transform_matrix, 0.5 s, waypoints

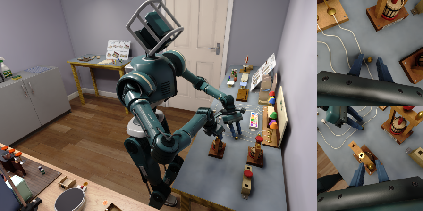R 402 -26 137, 26 46 -85, 87 -50 0, 29. L 487 167 40, 40 -34 -85, -64 -77 0, 36. Base. Camera 508 -875 777, -41 78 -48, 90 43 -6
right matrix: 0.422 0.868 0.263 0.402 0.733 -0.497 0.464 -0.026 0.533 -0.003 -0.846 0.137; gripper: 0.029
left matrix: 0.655 -0.639 0.404 0.487 -0.542 -0.770 -0.337 0.167 0.526 0.002 -0.850 0.040; gripper: 0.036
base: 0.000 0.000 0.000

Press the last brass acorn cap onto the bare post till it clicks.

right matrix: 0.261 0.947 0.189 0.422 0.845 -0.318 0.430 -0.053 0.467 0.048 -0.883 0.166
left matrix: 0.657 -0.632 0.411 0.490 -0.539 -0.775 -0.330 0.162 0.527 -0.005 -0.850 0.021; gripper: 0.000
